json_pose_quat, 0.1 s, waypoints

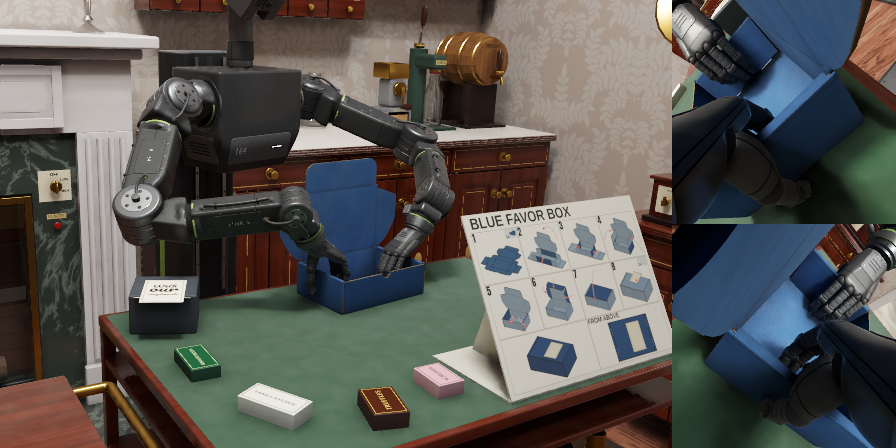R 440 -126 31, -1 -5 -100, 17 98 -5, 35, tips 13 16 104, 17 64 105, 3 64 105, -10 61 102, -23 62 92. L 486 67 16, 1 3 -100, 22 97 3, 44, tips 12 -11 104, 17 -67 105, 3 -68 105, -11 -68 102, -23 -70 92. Base. Camera 1396 -1247 556, -62 74 -26, 76 65 4
{"right": {"position": [0.440, -0.126, 0.031], "rotation": [0.002, -0.087, -0.996, 0.024], "gripper": 0.035, "thumb": [0.013, 0.016, 0.104], "index": [0.017, 0.064, 0.105], "middle": [0.003, 0.064, 0.105], "ring": [-0.010, 0.061, 0.102], "little": [-0.023, 0.062, 0.092]}, "left": {"position": [0.486, 0.067, 0.016], "rotation": [0.005, 0.113, 0.994, 0.014], "gripper": 0.044, "thumb": [0.012, -0.011, 0.104], "index": [0.017, -0.067, 0.105], "middle": [0.003, -0.068, 0.105], "ring": [-0.011, -0.068, 0.102], "little": [-0.023, -0.070, 0.092]}, "base": [0.000, 0.000, 0.000]}

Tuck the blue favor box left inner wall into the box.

{"right": {"position": [0.441, -0.125, 0.030], "rotation": [0.002, -0.086, -0.996, 0.026], "gripper": 0.003, "thumb": [0.015, 0.041, 0.098], "index": [0.017, 0.052, 0.103], "middle": [0.003, 0.058, 0.104], "ring": [-0.010, 0.057, 0.101], "little": [-0.023, 0.060, 0.092]}, "left": {"position": [0.485, 0.070, 0.008], "rotation": [0.003, 0.113, 0.993, 0.024], "gripper": 0.042, "thumb": [0.013, -0.011, 0.104], "index": [0.017, -0.064, 0.105], "middle": [0.004, -0.065, 0.106]}, "base": [0.000, 0.000, 0.001]}
